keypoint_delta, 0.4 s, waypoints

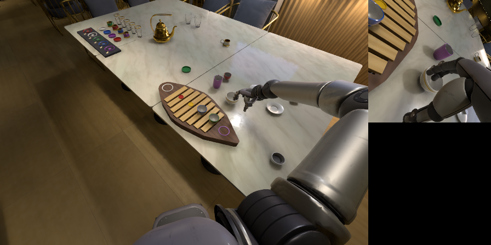R 284 543 496, 0 100 1, -36 -1 93, 69, tips 13 -2 105, 20 80 106, 5 80 106, -8 34 55. Base. Head -15 55. Camera 675, 0 82 57, 100 0 0

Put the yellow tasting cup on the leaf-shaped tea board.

R500499499501501496498501505t500500500i500500500m500500500r500500500 B423399533
